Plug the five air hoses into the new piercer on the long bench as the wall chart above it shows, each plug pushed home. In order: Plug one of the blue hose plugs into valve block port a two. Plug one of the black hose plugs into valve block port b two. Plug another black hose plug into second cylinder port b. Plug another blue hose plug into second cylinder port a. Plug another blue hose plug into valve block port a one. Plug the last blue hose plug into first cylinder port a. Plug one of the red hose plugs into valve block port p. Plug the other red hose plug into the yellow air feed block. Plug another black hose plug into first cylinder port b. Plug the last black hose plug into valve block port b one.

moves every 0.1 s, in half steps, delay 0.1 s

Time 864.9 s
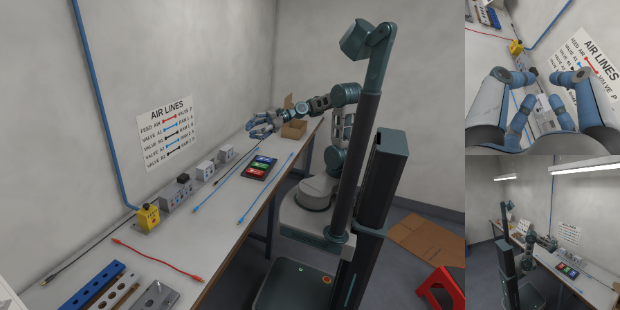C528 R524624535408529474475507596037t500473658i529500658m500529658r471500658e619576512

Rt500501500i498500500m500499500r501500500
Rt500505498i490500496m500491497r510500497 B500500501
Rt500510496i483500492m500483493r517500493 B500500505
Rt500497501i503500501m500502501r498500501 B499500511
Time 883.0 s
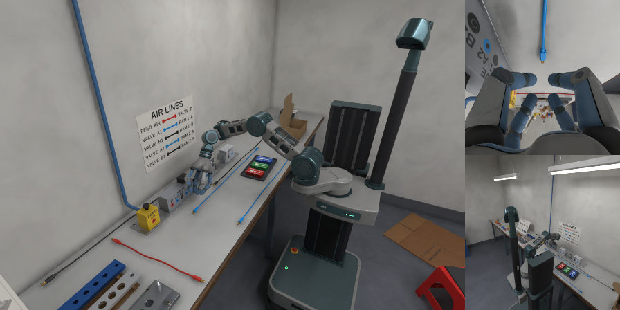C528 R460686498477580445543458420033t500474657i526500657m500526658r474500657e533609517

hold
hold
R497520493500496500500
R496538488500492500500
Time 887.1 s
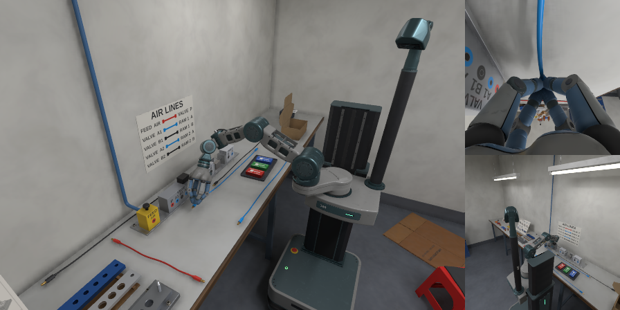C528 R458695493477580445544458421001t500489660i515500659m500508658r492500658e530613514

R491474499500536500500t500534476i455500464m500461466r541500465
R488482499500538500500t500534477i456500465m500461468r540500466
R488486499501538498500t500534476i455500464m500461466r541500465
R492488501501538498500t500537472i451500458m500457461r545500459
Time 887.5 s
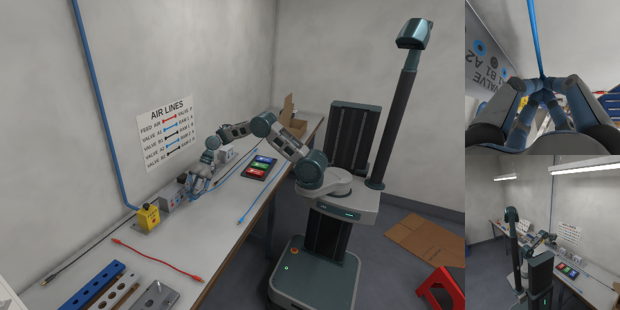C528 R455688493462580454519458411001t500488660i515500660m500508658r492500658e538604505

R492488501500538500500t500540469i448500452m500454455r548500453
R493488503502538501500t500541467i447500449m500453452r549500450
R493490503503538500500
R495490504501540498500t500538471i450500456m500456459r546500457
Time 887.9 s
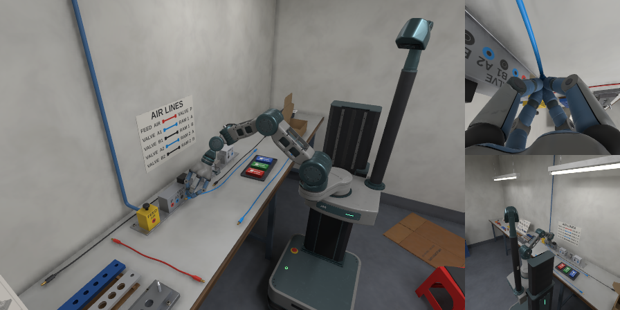C528 R453686494453580464497458409001t500488660i515500660m500508658r492500658e542600499

R497490505500540500500t500541468i447500450m500453453r549500451
R498490506500538500500t500541467
R500492507501538498500
R501492508501538498500
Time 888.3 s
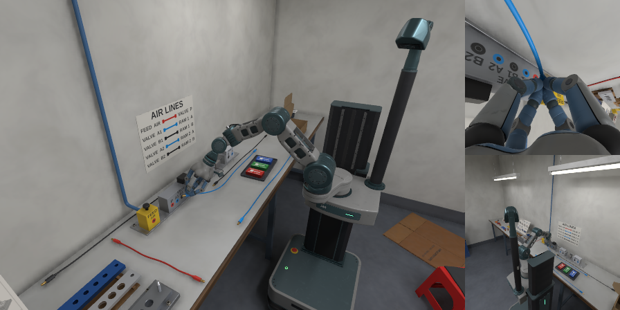C528 R452684495444581481469458415001t500488660i515500660m500508658r492500658e548595490

R503492507503540500500
R505492506503540500500
R507494505501538498500
R507494507500538500500
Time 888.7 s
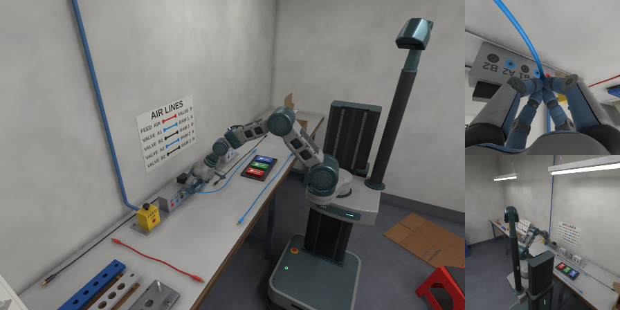C528 R453682497442581496448459425001t500488660i515500660m500508658r492500658e551594484

R507494507500538500500t500539471i450500456m500456459r546500457
R510494507501540498500t500541467i447500449m500453452r549500450
R513494506501540498500
R513496506501538498500
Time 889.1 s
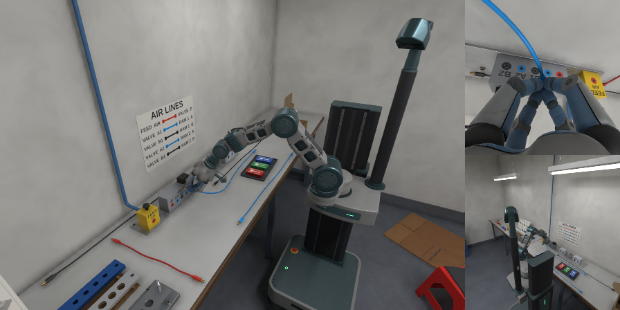C528 R454681500443581512429459443001t500488660i515500660m500508658r492500658e553593477

R511496505500534500500i447500450m500453453
R509496504500528500500
R508498503501522498500t500540469i449500453m500455456r547500454
R505498503501514498500t500535475i454500463m500460465r542500464
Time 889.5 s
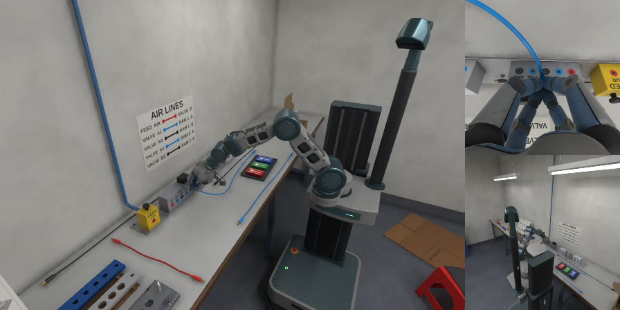C528 R457680501448581525417459462001t500488660i515500660m500508658r492500658e553593472

Rt500530481i460500472m500466474r536500473
Rt500525485i468500479m500473481r528500480
Rt500524486i468500480m500474482r528500481
hold
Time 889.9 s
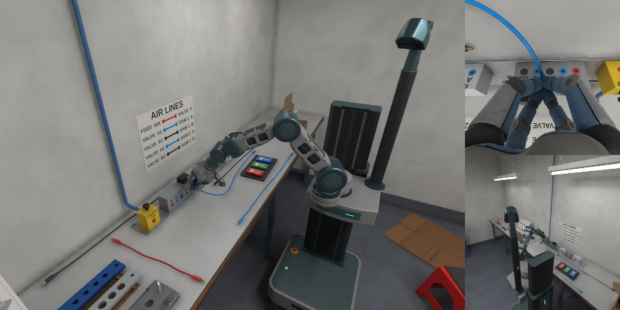C528 R458680502450582529415459467001t500488660i515500660m500509658r492500659e553593471

Rt500524487m500485490r517500489
Rm500509501r491500501
hold
Rt500523487m500507500r491500501
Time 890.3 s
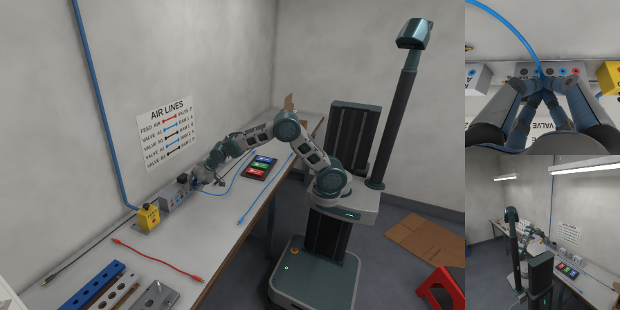C528 R458680502450582529415459467003t500489661i515500660m500511658r490500658e553593471

Rr496500499
hold
hold
hold
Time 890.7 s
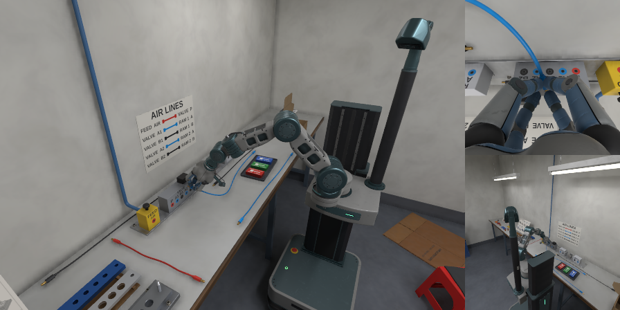C528 R458680502450582529415459467009t500489660i515500660m500517658r483500658e553593471

hold
hold
hold
hold
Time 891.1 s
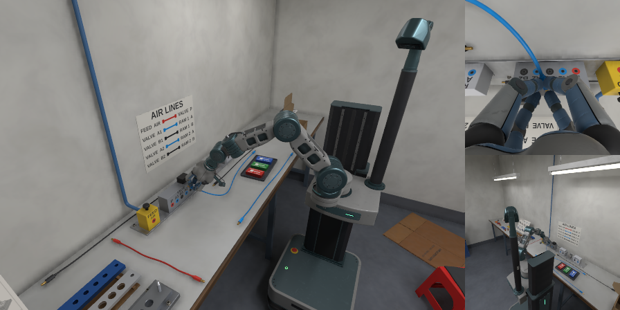C528 R458680502450582529415459467009t500490660i515500660m500518658r483500658e553593471

R497518508498504499500e492516501
R496536517498510496500
R494552523496512495500
R490554525495512494500
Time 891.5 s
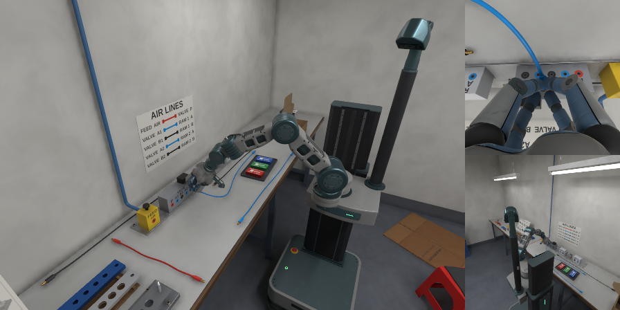C528 R457684503452583530413460470009t500490660i515500660m500518658r483500658e551596471

R490550525495512494500
R488542521496510495500
R487528515
R485516511500502500500
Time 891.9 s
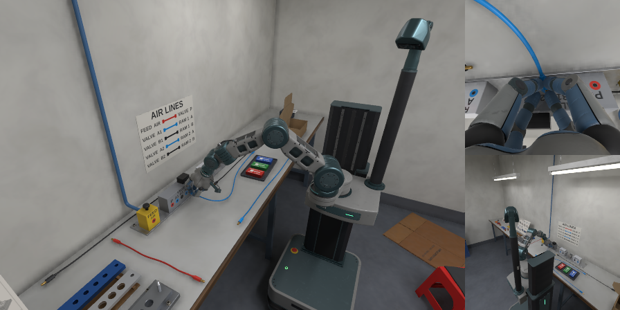C528 R455694508458585531409463479009t500490660i515500660m500518658r483500658e543602475

R485506511
R487502508500500500500
R487498508
R488500506
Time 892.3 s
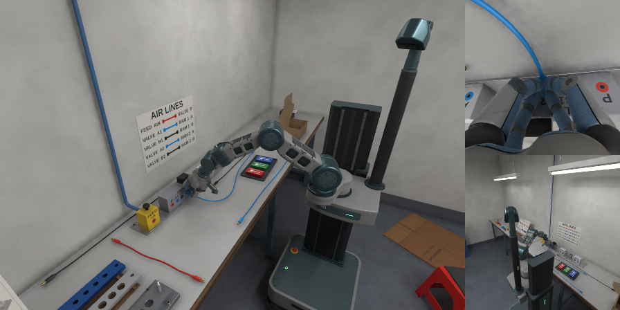C528 R452696511459586531409463480009t500489660i515500660m500518658r483500658e540605476

R487500505
R488498506
R489496505
hold
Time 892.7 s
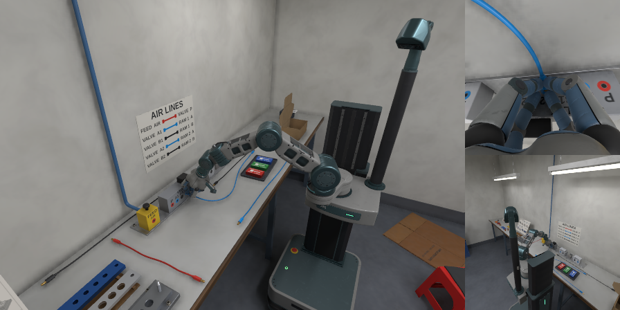C528 R451697511460586531409464480009t500489660i515500660m500518658r483500658e538606477

hold
hold
Rm500492499r508500499
hold
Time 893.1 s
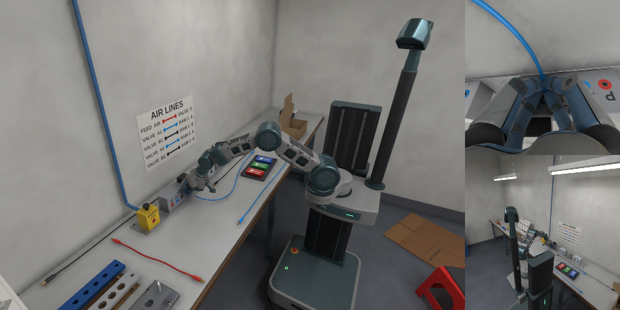C528 R450696512459586531409464480009t500490660i515500660m500518658r483500658e538606478

Rm500493500
hold
hold
Rr503500499
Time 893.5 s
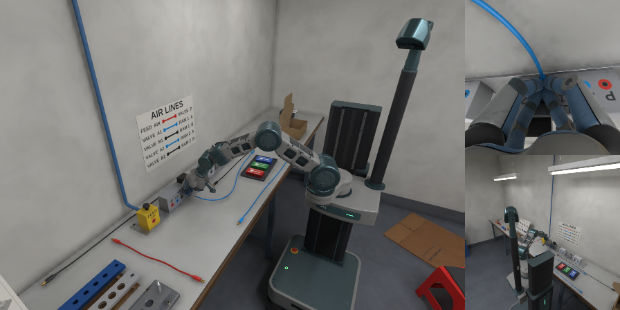C528 R450696512459586531409464480002t500489660i515500660m500511658r487500658e538606478

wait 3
R490498507
R482496512
R475494514
R471496516
R470496518
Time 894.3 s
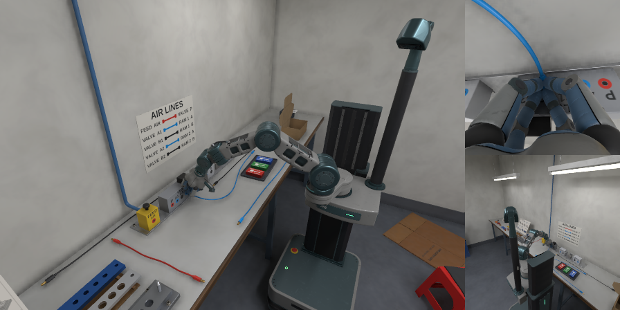C528 R449696512460587530409465480003t500489660i515500660m500511658r487500658e537607478

R473496520
R473496520m500503501
Rm500505501r505500498
Rm500507502r508500498
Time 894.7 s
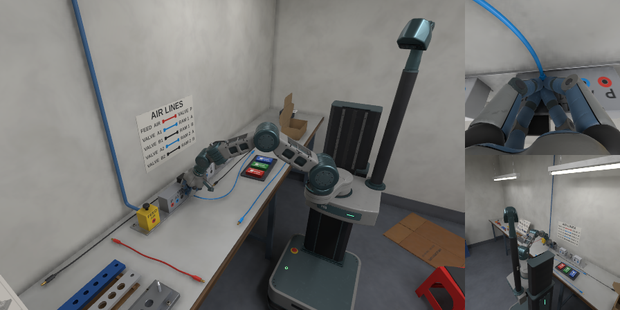C528 R448696512460587530409465479000t500489661i515500660m500507656r488500659e536608479

Rm500509502r511500496
R473496520m500512504r506500498
R473496520503504510500
R475496519506504512500
R475496519508502513500
R475496519508502516500m500502502r503500499
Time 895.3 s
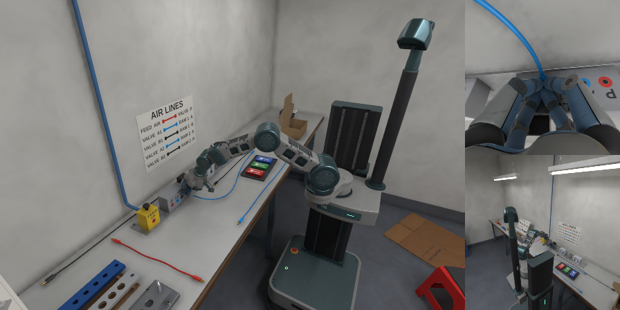C528 R448696512458585532409464479000t500489661i515500660m500508656r488500659e536608478

R476496517508502516500m500502503
R476496517508502516500m500500502r503500498
Rr505500497
Rm500501500r506500495
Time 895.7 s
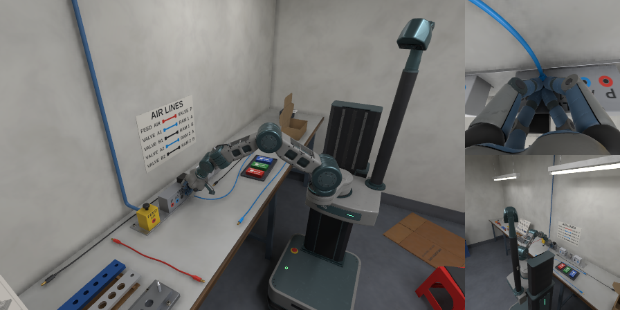C528 R448696512453581535412459477002t500488661i515500660m500509658r488500659e538607476

Rr504500497
R475496519
R476496517
R485498514
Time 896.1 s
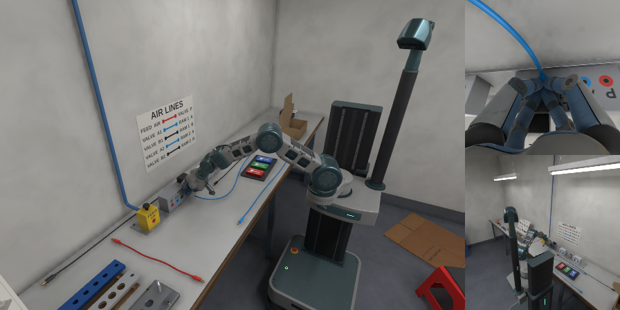C528 R448696512453581535412459477001t500488661i515500660m500509657r488500658e538608476

R495498507
R502500504
R509500501
R509502501
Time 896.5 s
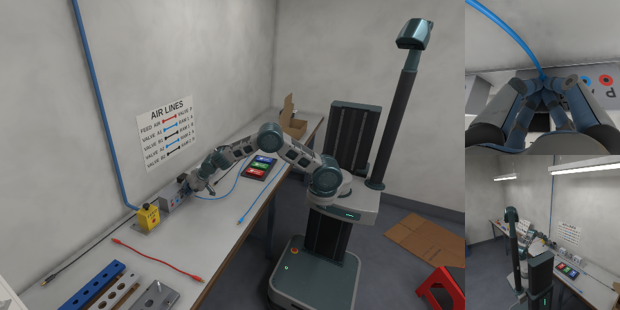C528 R448696513450579536413456477002t500489661i516500660m500510657r488500658e540607475

R508502499
hold
hold
R503500500t500512494i482500491r501500500
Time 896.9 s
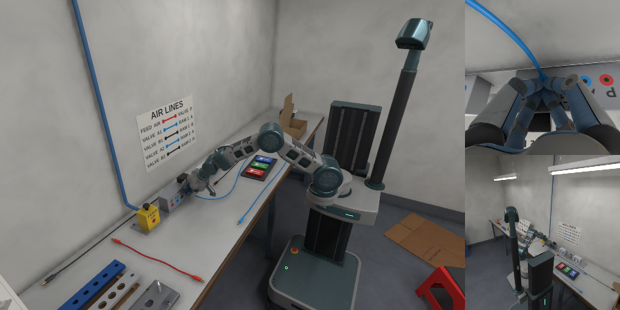C528 R448696513450578537414455477003t500489661i516500660m500510658r488500658e540607475

R502500501t500501500i501500500r499500500
Rt500498500i502500500m500502500r498500500
Rt500496500i504500500m500505500r496500500
R507500500t500488498i508500498m500510500r491500499
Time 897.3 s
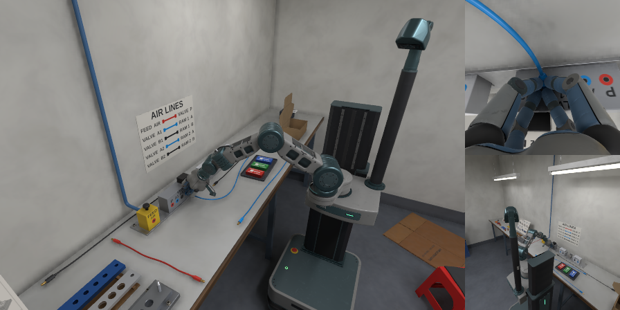C528 R448696512450579537413456477005t500487661i518500660m500511658r486500658e540607475

R513496495t500480496i516500497m500521500r485500499
R519484491500498500500t500485496i515500496m500517499r491500499
R522472489500496500500t500496499i505500499m500508500
R528460495500492500500t500503500i497500500m500499500
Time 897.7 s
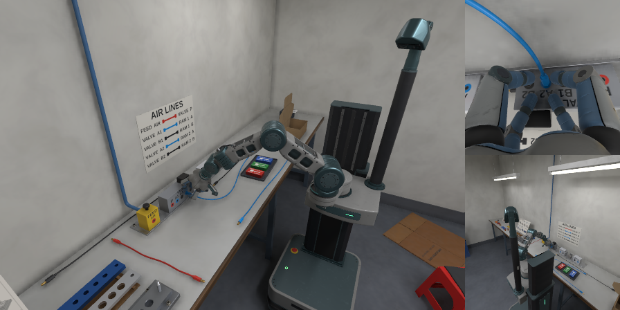C528 R452693511450579536414456476040t500470657i532500657m500529657r474500657e544603474

R529454504500490500500i494500500
R534460531500492497500t500502500i496500500
R540470558500494497500
R546482581500494497500i499500500
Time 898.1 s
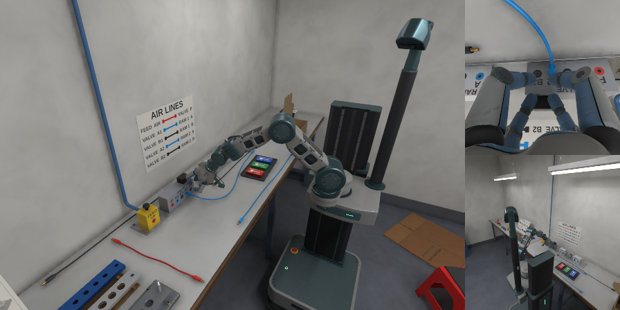C528 R458685514448579533415457471034t500473657i527500657m500526657r474500657e550597475

R550490592497494498500
R551498597497496498500e526488553
R549504601498496496500
R549512593
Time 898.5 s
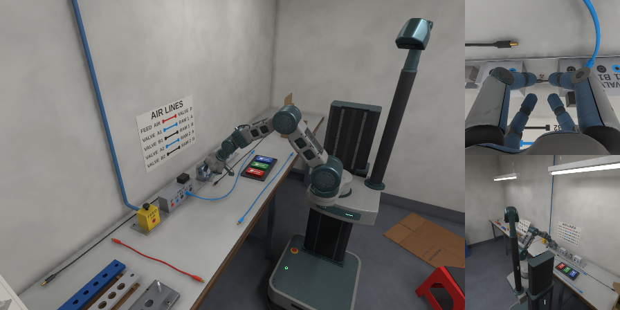C528 R469684534448580530415457468034t500473658i527500657m500526657r474500657e556592485

R546518591498496499500
R543520582498496499500
R538520571
R532520559498498499500
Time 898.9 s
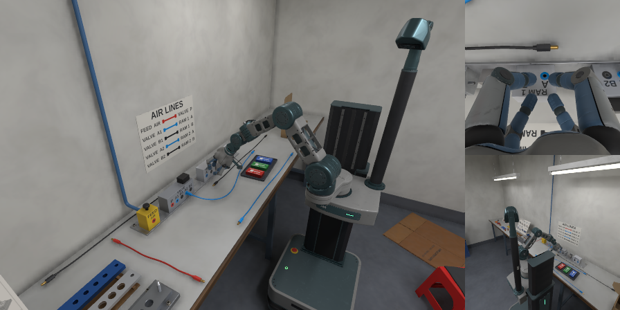C528 R478687552449581528416458466034t500473658i527500657m500526657r474500657e558592497

R527518551498498499500
R522514542
R515510530501498498500
R507506517
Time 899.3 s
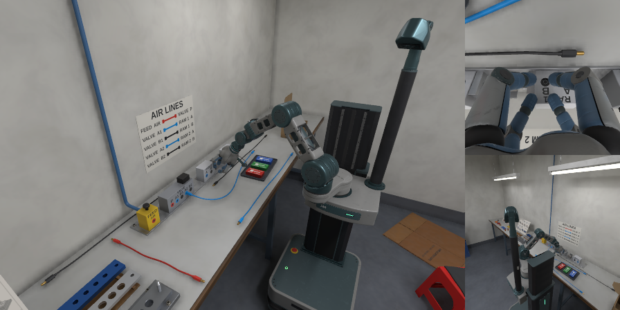C528 R483691562449582527416459465034t500473658i527500657m500526657r474500657e559594505

hold
hold
R501500498
R500502500t500505500i495500500m500496500r504500500
R494514498
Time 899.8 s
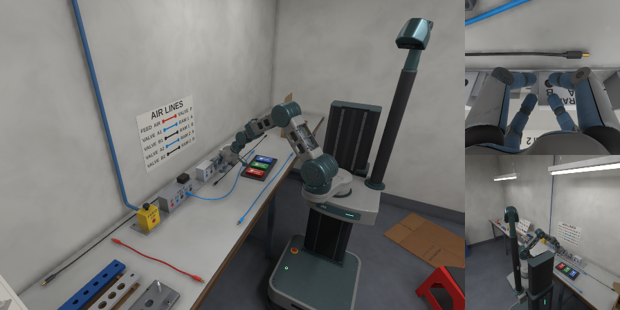C528 R484691563449582527416460465033t500474658i526500657m500526657r474500657e559594506

R487526498t500505500i495500500m500495500r504500500
R484534498t500505500i495500500m500495500r504500500
R484538498t500505500i495500500m500495500r504500500
R487540498t500505500i495500500m500495500r504500500
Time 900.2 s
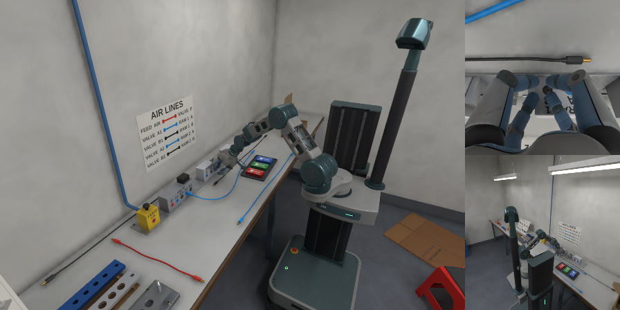C528 R481697563449582527416460465020t500481658i520500657m500520657r479500657e556597508

R490542497t500505500i495500500m500495500r505500500
R496538499t500505500i495500500m500495500r505500500
R501530498t500506500i495500500m500495500r505500500
R513516492t500506500i495500500m500495500r505500500
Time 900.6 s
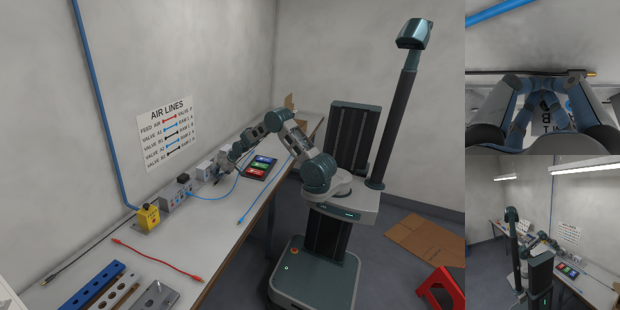C528 R480705563449582527416460465008t500487658i514500657m500514657r484500657e552602511

R525504486t500506500i495500500m500495500r505500500
R537490482t500506499i495500500m500495500r505500500
R538478480t500508498i494500499m500494499r506500499
R524466487t500508498i492500499m500493499r507500499
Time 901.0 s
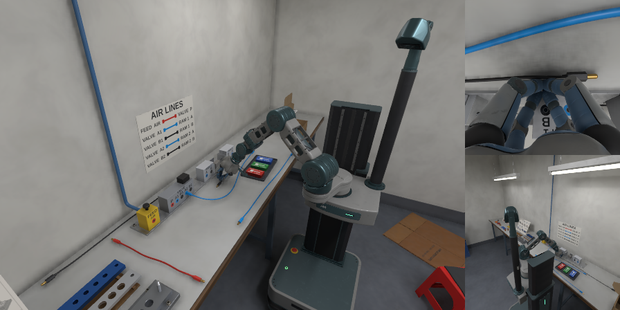C528 R485705560449582527416459465002t500490659i512500659m500511659r487500659e554601509

R508464496i491500498m500492499r508500499
R500476500i490500497m500491498r509500498
Rt500506497i492500497m500493497
R500498500t500504497i494500497m500495497r506500497
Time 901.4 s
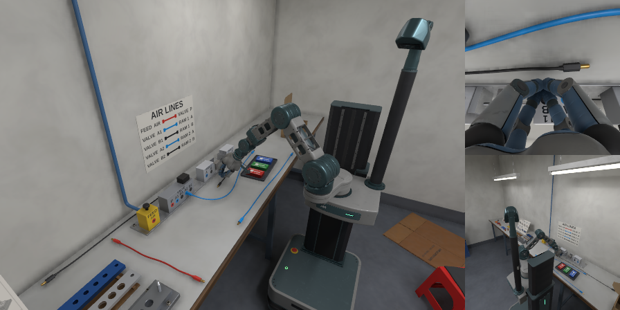C528 R487699559449582527416459465001t500491661i511500661m500510661r488500661e558596506

hold
hold
hold
R498474499500494500500t500503498i496500497m500496497r504500497
R495450497500486500500t500495498i503500497m500504498r497500498
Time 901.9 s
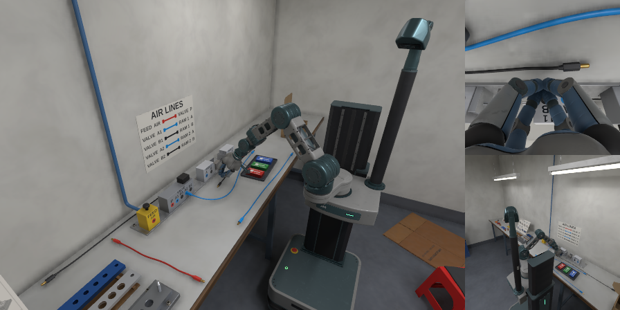C528 R487699559449582527416460464002t500490660i511500661m500511660r488500660e558596506

R495452497500476500500t500485499i512500498m500512498r489500498
R492468494499468502500t500484499i515500498m500515498r486500498
R487480494499464502500t500489499i512500499
R486486492500460500500t500496499i506500499r494500499
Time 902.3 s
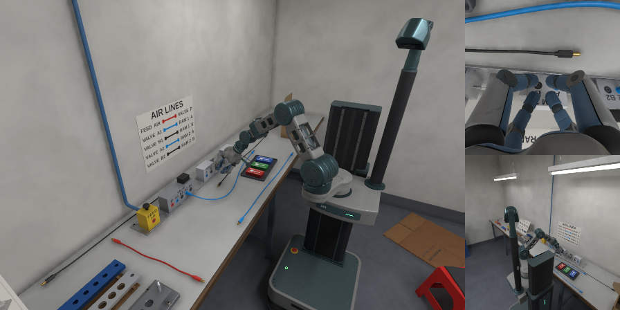C528 R486690557445582517424459449028t500475658i523500658m500522658r477500658e562592507

R487492491500460500500
R487494491499460502500
R488492489499462502500
R491492489498462499500
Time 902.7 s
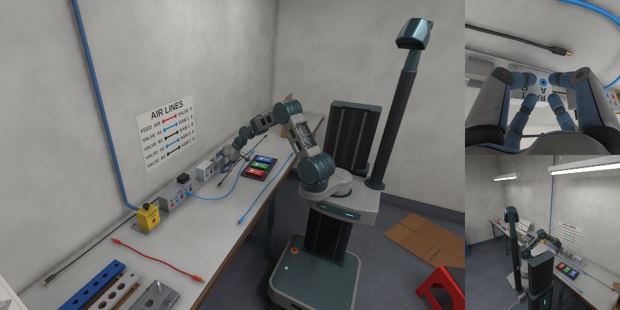C528 R483688555442582501442459430034t500474658i527500657m500526658r474500657e561594513

R493494490498460499500e491520533
R494494491499460502500
R495494489499462502500
R495494489499462502500
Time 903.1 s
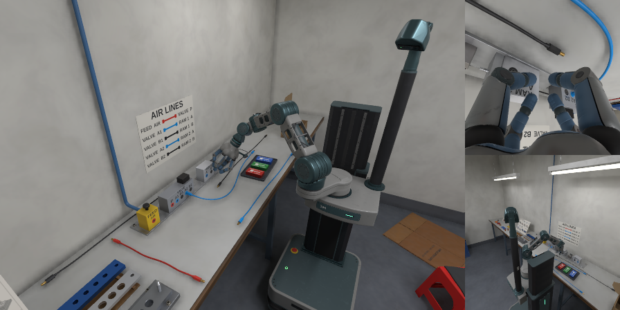C528 R481687552444582484464459416034t500474658i527500657m500527658r474500657e559597520

R499496492499462502500
R499496494499462502500
R500498493500460500500
R502498494500460500500
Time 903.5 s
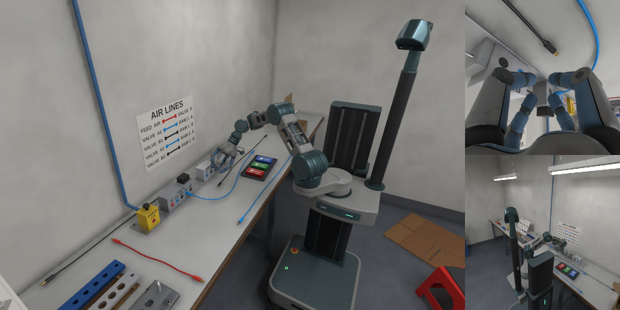C528 R481686550451581469489459409034t500474658i527500657m500527658r474500657e556601527

R503498495497462500500
R505500496497462500500
R507500497500462500500
R507500497500460500500
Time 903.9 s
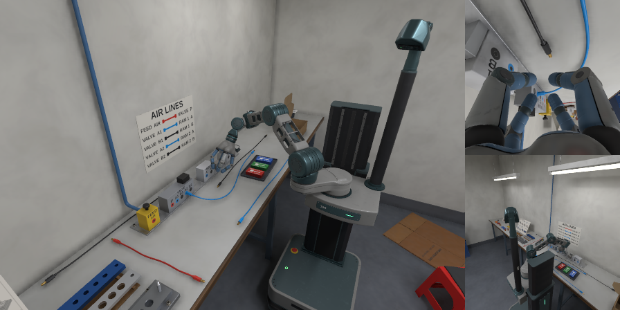C528 R482686548462581456515459410034t500474658i527500657m500527658r474500657e552605537

R507500500499462502500
R509502501497462500500
R508502499498464499500
R507500500498468499500e480506545
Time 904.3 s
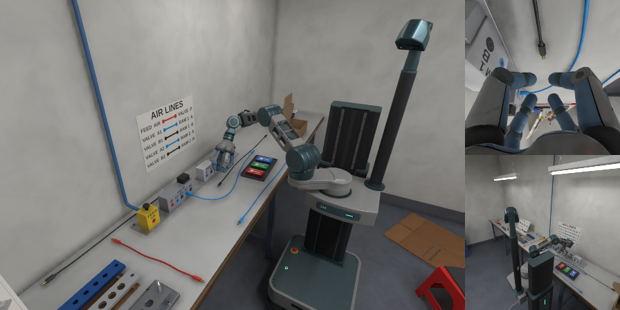C528 R485686548477581447542459419034t500474658i527500657m500527658r474500657e546611548

R506500502499476502500
R506500502499482502500
hold
hold
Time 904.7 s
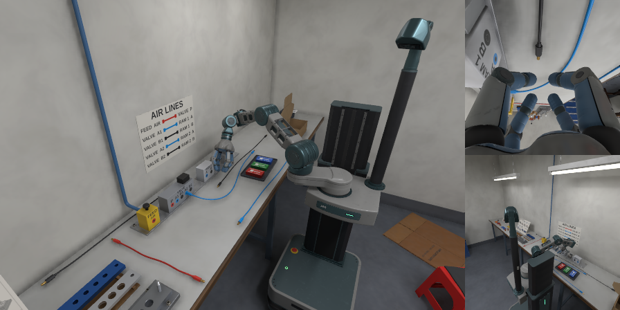C528 R486686548484581444553459426034t500474658i527500657m500527658r474500657e544611553

hold
R498518499500498500500e496500502
R496538499e493506503
R494556498500498500500e490518500
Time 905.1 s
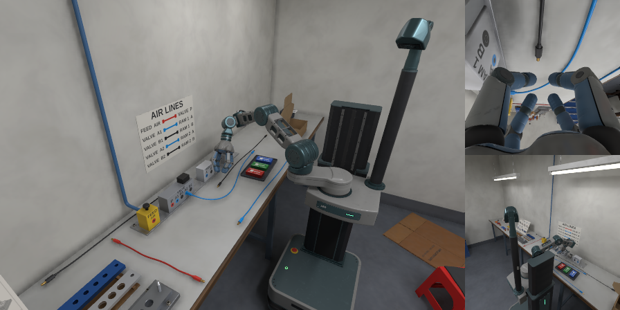C528 R486688548485581443553458426034t500474658i527500657m500527658r474500657e544612554

R492562497e488530496
R492558497
R496552499
R500540500
